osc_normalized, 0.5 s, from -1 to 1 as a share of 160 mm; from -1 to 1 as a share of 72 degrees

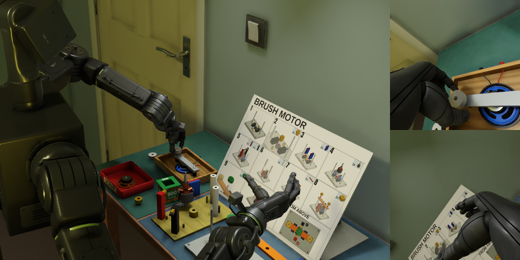R 505 -220 250, 43 89 16, 90 -43 1, 81, tips 13 -10 103, 18 89 104, 3 90 105, -11 90 102, -24 88 86. L 522 308 55, -1 -2 -100, -79 -61 2, 21, tips 12 -15 104, 13 -63 105, 6 -36 62, -9 -34 55, -18 -33 50. Base. Camera -99 -1059 884, 40 80 -45, 90 -45 0

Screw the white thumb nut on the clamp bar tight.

[0.002, -0.007, -0.003, 0.000, 0.000, 0.000, -1.00, 0.000, 0.000, 0.000, 0.000, 0.000, 0.000, 0.000, 0.000, 0.000, 0.000, 0.000, 0.000, 0.000, 0.000, 0.000, 0.005, 0.009, 0.010, 0.008, -0.004, 0.569, 0.46, 0.000, 0.000, 0.000, 0.000, 0.000, 0.000, 0.000, 0.000, 0.000, 0.000, 0.000, 0.000, 0.000, 0.000, 0.000, 0.000, 0.000, 0.000]
